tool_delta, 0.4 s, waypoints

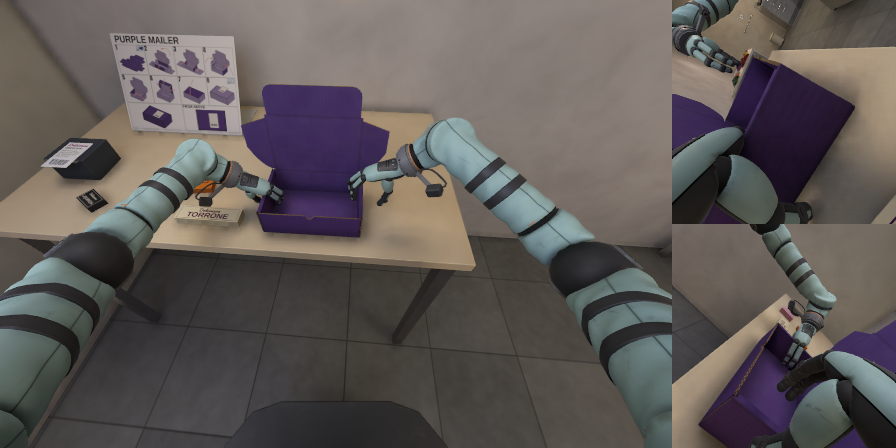R 71 422 413, -17 98 3, -97 -18 18, 48, tips 13 9 104, 18 70 105, 4 70 105. L -183 513 490, 13 95 27, -99 11 8, 30, tips 13 -18 104, 18 -60 105, 3 -60 106. Base. Head 0 42. Camera 1330, 0 78 63, 100 0 0

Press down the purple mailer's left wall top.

R499500500500500500500t500500500i500500499m500500500 L508509524499499501501t500500500i500500500m500500500 B500500500 E499500
